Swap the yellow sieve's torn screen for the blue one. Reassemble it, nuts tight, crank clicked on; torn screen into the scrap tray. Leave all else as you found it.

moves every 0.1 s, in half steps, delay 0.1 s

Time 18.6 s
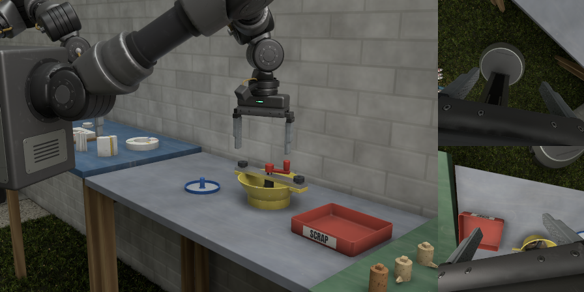C513 R525569518500600500409500542110e509480461 L408568563500600500591500458110e365485605

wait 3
R499500496503502501500
R496502495503504503500
R495504493504504505500
R495504491504504505500
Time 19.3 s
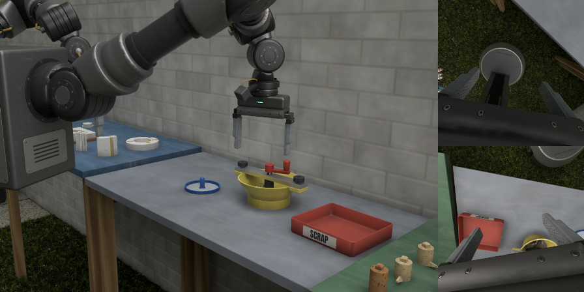C513 R525569518499600502410498544110e509481459 L408569563500600500591500458110e365485605

R493504492507506506500
R488506492507506508500
R486508492510506509500
R484510493511508511500
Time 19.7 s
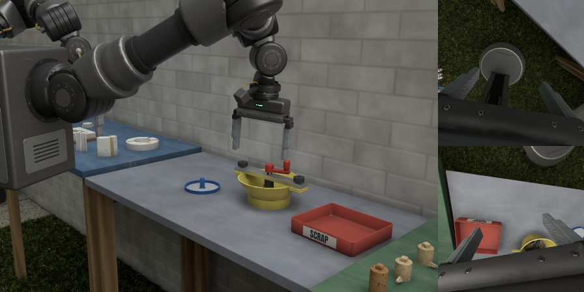C513 R523570516494600507412491547110e510485454 L408569564500600500591500458110e365485605

R481512496511508513500
R477514500512506515500
R474514506512504515500
R471514509513504517500e508548476
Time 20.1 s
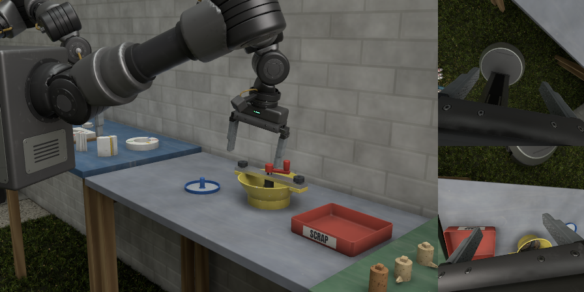C513 R519573516485598516416479550110e511493447 L408569563500600500591500458110e365485605

R465516515513502518500e512560476
R461516521513500518500e514564482
R459512527513498518500e514562492
R455510534514496520500e516562496
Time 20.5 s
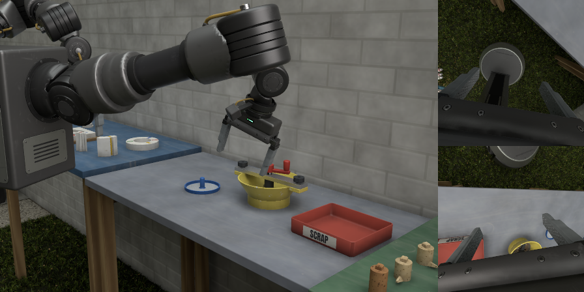C513 R512576519473593525420464548110e513504442 L408569563500600500591500458110e365485605

R451506540514494520500e519566504
R448504543515492518500e518568512
R443498548515488518500e519566523
R442492550513484517500e522552534
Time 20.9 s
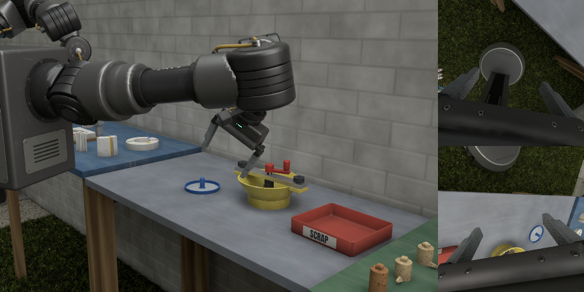C513 R501577527459585533424448539110e516518442 L408569563500600500591500458110e365485605

R440488551512482515500e524544545
R436484550509480514500
R436476550511478511500e522536558
R437472548509476507500e523524564
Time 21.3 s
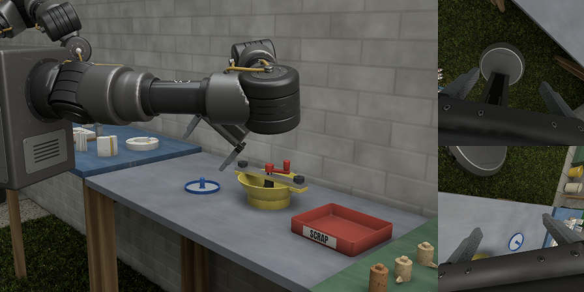C513 R489574538446578533426438525110e521528451 L408569564500600500591500458110e365485605

R437470543507476506500e520510567
R440466538505474502500e516496571
R440464534504474499500e515486573
R445462530502474495500e513472574
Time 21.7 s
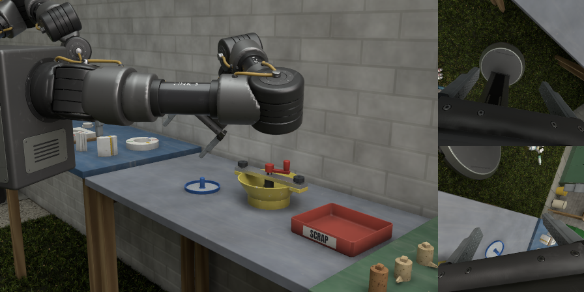C513 R476568547439575526424435508110e525531466 L408569563500600500591500458110e365485605

R449462524501474491500e509460574
R455462517501476487500e502452568
R459464511501478485500e498446561
R464466507498480484500e493440559
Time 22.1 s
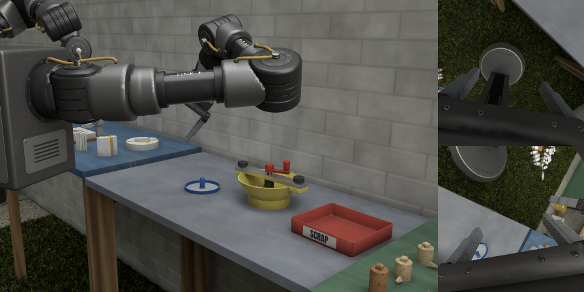C513 R466560551441579516419441494110e527523481 L408569564500600500591500458110e365485605

R469466503497482480500e490432553
R477468500496484478500e484426547
R481468496498486477500e478422536
R487470494497488475500e475422529
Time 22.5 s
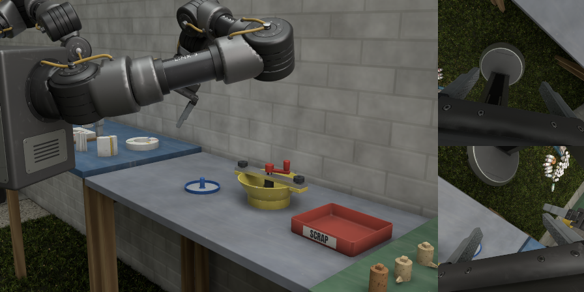C513 R460553552452587507413453484110e525510492 L408569564500600500591500458110e365485605

R493472492497492475500e472422522
R498472490495494476500e470424516
R500474489495496476500e468426510
R503476490497498475500e465430505
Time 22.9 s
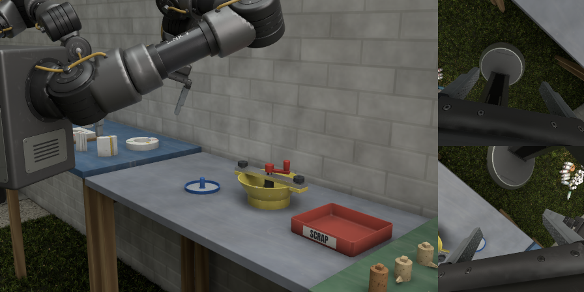C513 R459547550467595502407469480110e519493497 L408569563500600500591500458110e365484605

R505476490498500477500e463434499
R506476489498500479500e464440497
R508478488498502479500e466446494
R510478488499502481500e467452491
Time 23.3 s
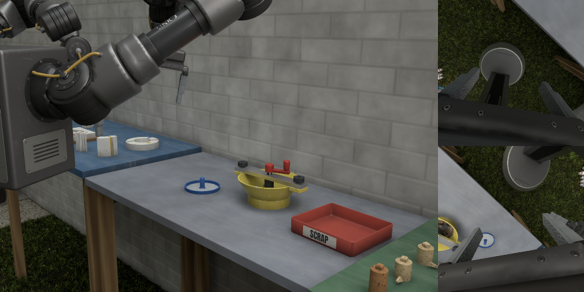C513 R460542548483599501403484480110e512480497 L408568563500600500591500458110e365485605

R508480488498504484500e469458491
R507484491499504485500e473464491
R507486491499504487500e476468492
R506488493499502492500e480474493
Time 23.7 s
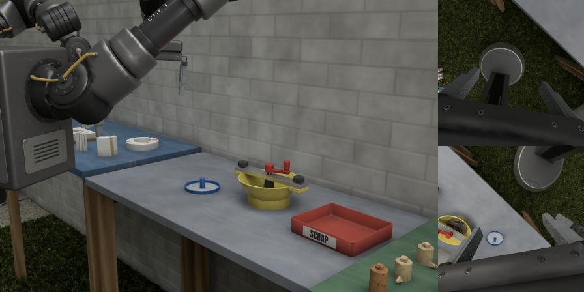C513 R462539546495600500402495483110e505470495 L408569563500600500591500458110e365485605

R504490494500502494500e484482493
R503494497500502494500e488488496
Re493492498
R500498500
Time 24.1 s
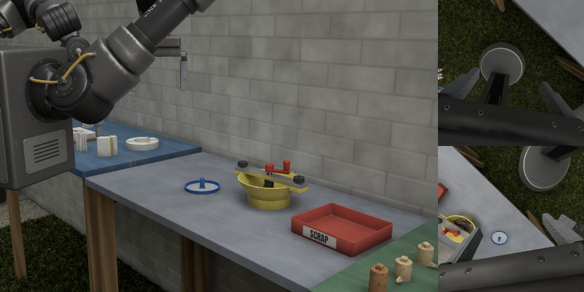C513 R463537544500600500401500485110e502466494 L408569563500600500591500458110e365485605

hold
hold
hold
R503516525500504500460e492494514 L503504520500494500460e488492502
R507532551500510500460e489496538 L508510542500486500460e478484504
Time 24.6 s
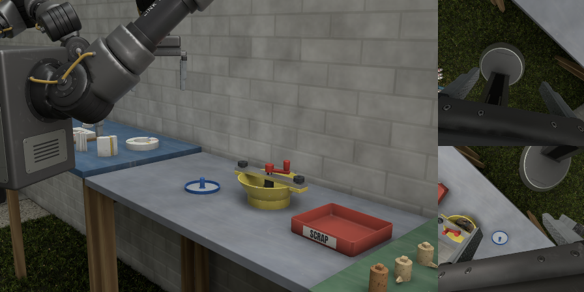C513 R463537544500600500401500485110e501466494 L408569564500600500591500458110e365485605

R510548577500514500460e492506567 L512516566500480500460e472480506
R514560593500516500460e495518588 L516518582500476500460e475492512
R517566601500518500460e494528596 L519520589500472500460e478508521
R518566602500520500473e492534595 L520522591499472498469
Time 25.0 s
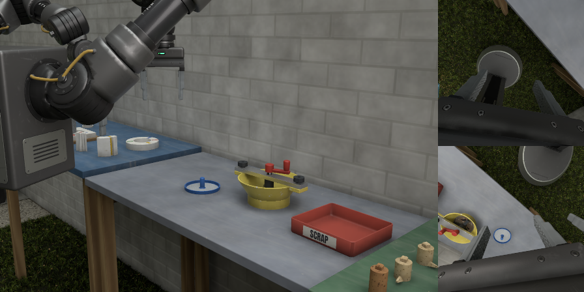C513 R465546558500600500400500493072e499467506 L410571575499600500595501470078e361482607

R515566601502520499500e488538592 L520522591500472500500
R513566602502520499500e485540589 L518520592502470499500
R515564601502520499500e487550589 L519520589502470499500
R515564601502518499500 L519522589502472499500
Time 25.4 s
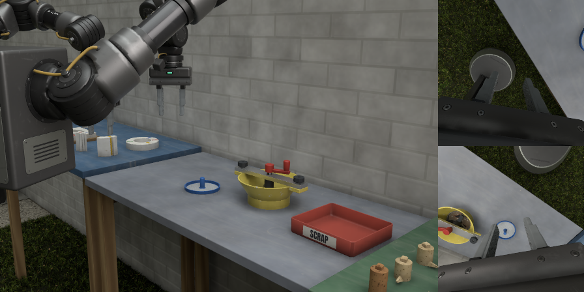C513 R468560579500600499400500508045e497474526 L414576595500600500600500491047e358487612

R515566601502518499500 L519522589500472500500
R515566599502520499500 L518520585500472500500
R514558591502518499500 L516516575502476499500
R512552581502516499500 L514514563502480499500
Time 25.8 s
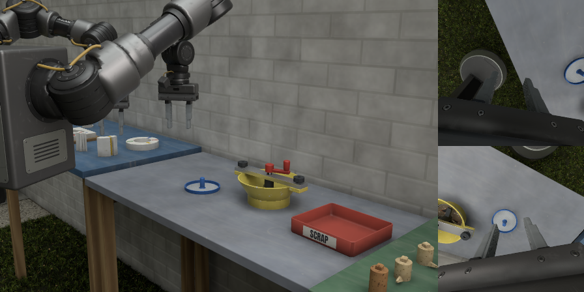C513 R471573600500600499402500521045e491486544 L418580613499600499599501511047e359492614

R510542565502512499500 L510512550502484499500
R506530549503508501500e471526537 L508508538502488499500
R503516529 L506504521502492499500
R501504508502502499500
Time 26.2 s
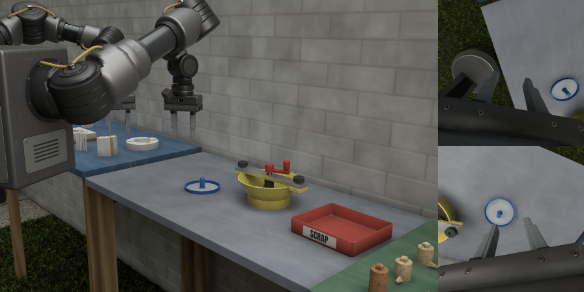C513 R474583615500600499405500530045e484494556 L421583624500600500597500523047e362496615

L499500498500500500500
hold
R500500500
B500500499
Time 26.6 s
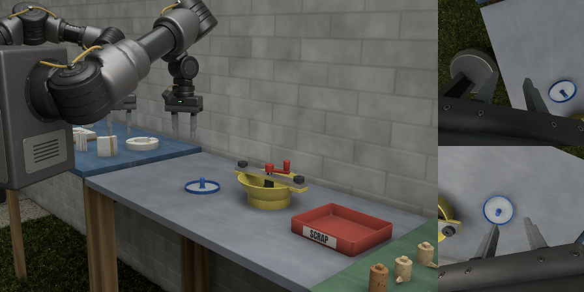C513 R474583616500600500405500531045e484495556 L421583625500600500597500525047e362497615

B504500493
B510500482
B518499468
R506504500 L507502502 B525499454
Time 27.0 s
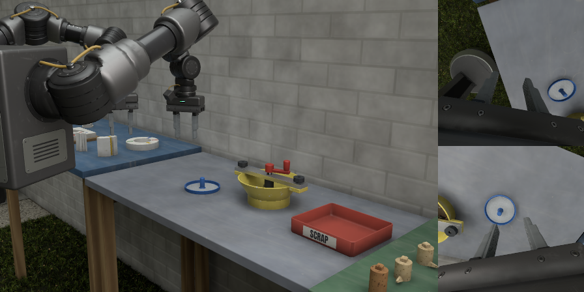C513 R476583615500600500406500533045e486495555 L424583625500600500597500523047e365497616

B531498444
B536498436
B539498430
R499498498 L499498498 B542497424
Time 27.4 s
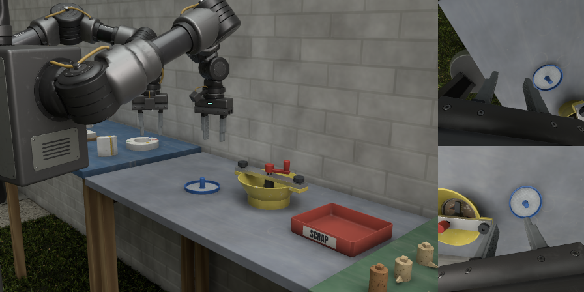C513 R501584607500600500412500547045e500495546 L450583626500600500600500507047e390497625

B543497420
B542497424
R501500497 L501500497 B540497427
B537497432
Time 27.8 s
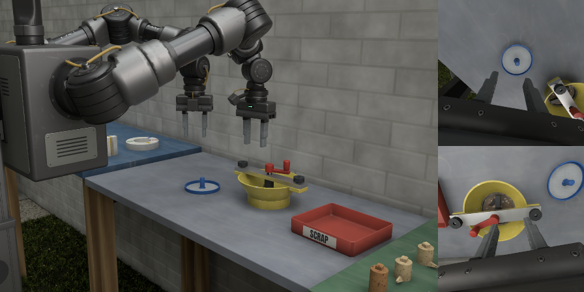C513 R531583589500600500425500566045e517495530 L486583619500600500599500485047e428497632

B533498441
B528498452
B520499464
R496498501 L496498501 B513499476
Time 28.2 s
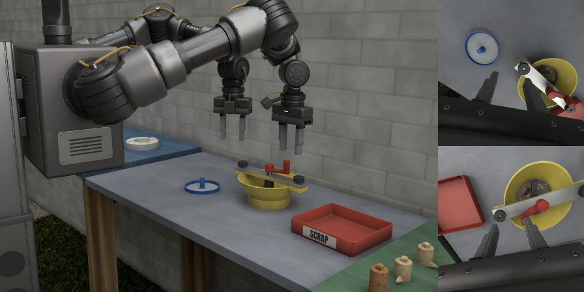C513 R552584570500600500438500578045e527495515 L514583607499600500594501467047e458497631

R494496502 B506499488
R493496505 L493496503
hold
hold
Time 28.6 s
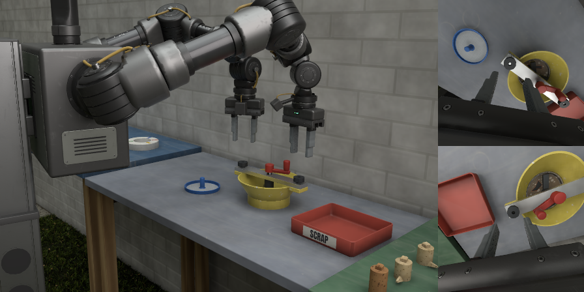C513 R557583565500600500441500581045e530495511 L519583604500600500593500463047e465497630

hold
hold
hold
hold
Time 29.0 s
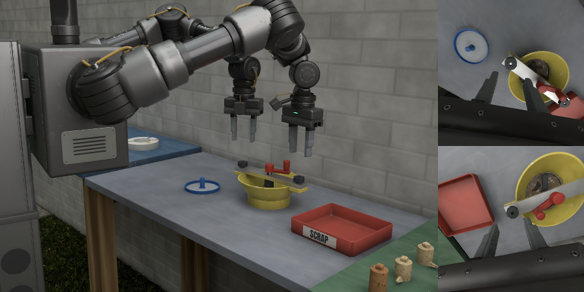C513 R557583565500600500441500581045e529495511 L519583604500600500593500463047e465496630

hold
hold
hold
R501522502500514500500 L501522502500508500500 B500500500
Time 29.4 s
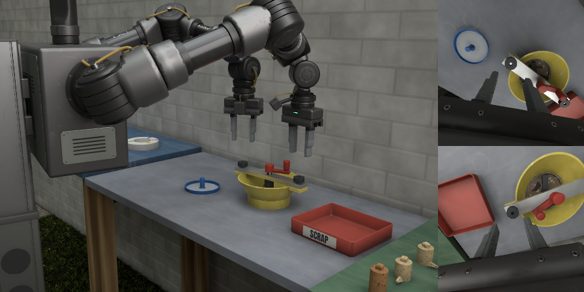C513 R556583565500600500441500581045e529495511 L519583604500600500593500463047e465496630

R500546506500526500500 L500546506500516500500
R501562508500526500500e519560505 L501562508500518500500
R503562507500518500500 L500564506500512500500
R501558502500510500500 L499560503500506500500
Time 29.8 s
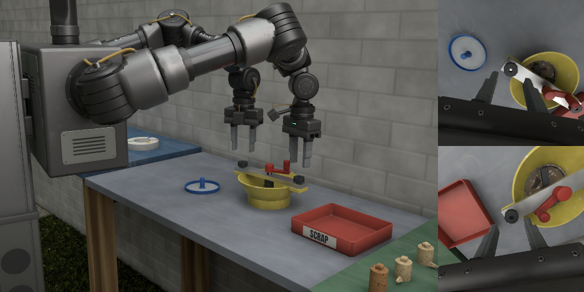C513 R556593567500600500454500589045e532502512 L519593605500600500589500454047e467501631

R498548501 L498550501
R497536499 L500536500
R500526500 L500526500
R500514500 L500514500
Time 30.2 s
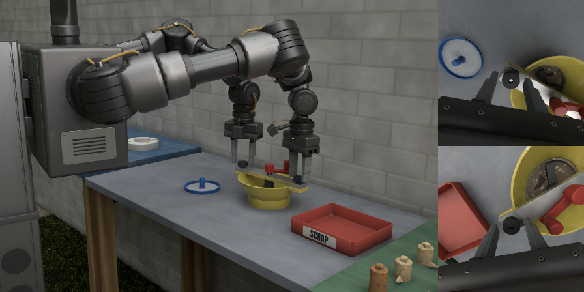C513 R556602567500600500457500590045e534510513 L519602605500600500588500453047e468508632

hold
hold
hold
hold
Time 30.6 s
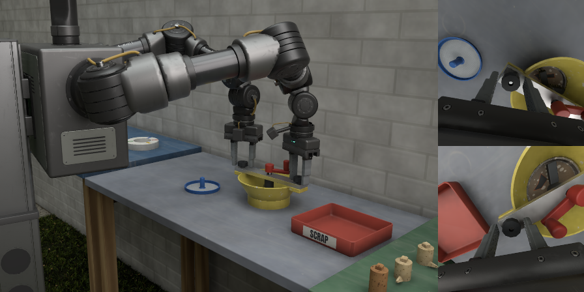C513 R556603566500600500456500590045e534511513 L519604605500600500588500453047e469509632

R501500502500500500474 L500500500500500500474
hold
hold
hold
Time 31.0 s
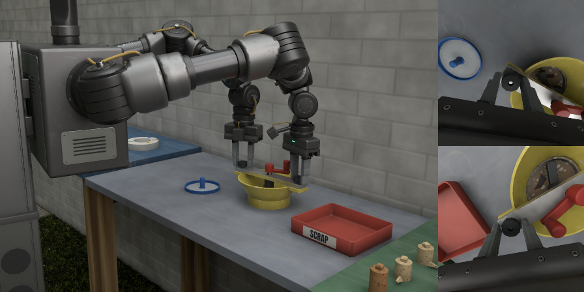C513 R557603567500600500456500590031e534511513 L519604606500600500588500453031e469509632

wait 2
R499498498500498500500 L499500498500498500500
R499498498500486500500 L499500498500486500500
R499498498500468500500 L500500500500470500500
R500498500500444500500 L500500500500444500500
